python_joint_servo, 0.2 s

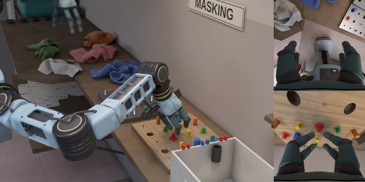R joints 134 87 -118 98 -95 81 111, 496 -498 63, 43 -8 -90, 17 98 0, 21, tips 18 -19 131, 19 18 131, -19 18 131, -19 -18 131. L joints 148 5 -134 51 -27 106 -59, 486 103 271, 0 0 -100, 0 -100 0, 112, tips 19 66 131, 19 -66 131, -19 -66 131, -19 66 131. Torso joints 473. Base. Camera -342 -1242 667, 61 68 -40, 75 -67 0
right.servo_j([2.337, 1.525, -2.052, 1.718, -1.659, 1.420, 1.931])
right.gripper.move(0.021)
right.move_thumb(0.018, -0.019, 0.131)
right.move_index(0.019, 0.018, 0.131)
right.move_middle(-0.019, 0.018, 0.131)
right.move_ring(-0.019, -0.018, 0.131)
left.servo_j([2.575, 0.089, -2.344, 0.886, -0.473, 1.858, -1.026])
left.gripper.move(0.112)
left.move_thumb(0.019, 0.066, 0.131)
left.move_index(0.019, -0.066, 0.131)
left.move_middle(-0.019, -0.066, 0.131)
left.move_ring(-0.019, 0.066, 0.131)
torso.move(0.473)
base.move(0.000, 0.000, 0.000)

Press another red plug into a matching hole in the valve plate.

right.servo_j([2.337, 1.525, -2.052, 1.721, -1.660, 1.420, 1.934])
right.move_index(0.019, 0.018, 0.130)
